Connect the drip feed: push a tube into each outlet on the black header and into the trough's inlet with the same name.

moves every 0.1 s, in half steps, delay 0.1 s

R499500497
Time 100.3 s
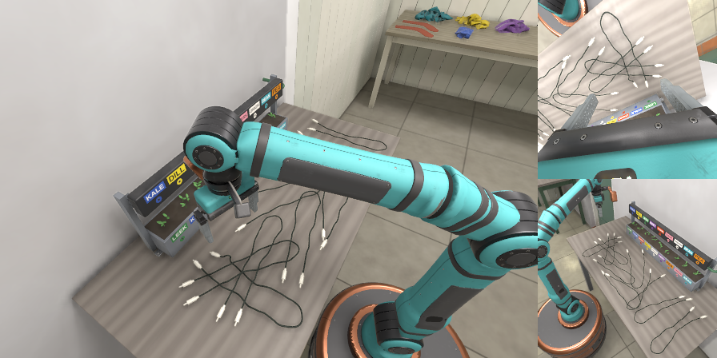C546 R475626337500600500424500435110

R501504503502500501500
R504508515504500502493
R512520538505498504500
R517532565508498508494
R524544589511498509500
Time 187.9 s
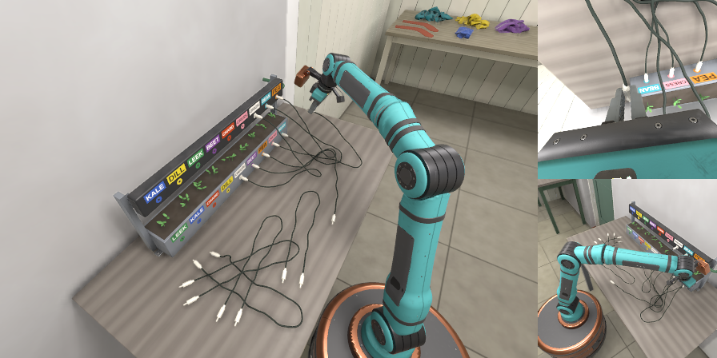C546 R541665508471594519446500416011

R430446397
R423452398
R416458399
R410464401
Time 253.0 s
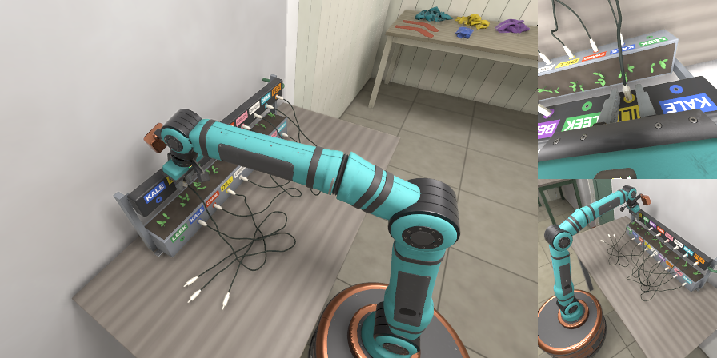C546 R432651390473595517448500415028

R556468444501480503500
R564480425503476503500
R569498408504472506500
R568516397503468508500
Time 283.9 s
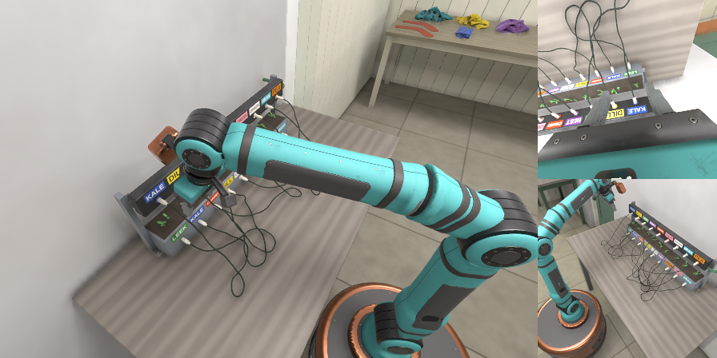C546 R453627352472594518447500415061

done
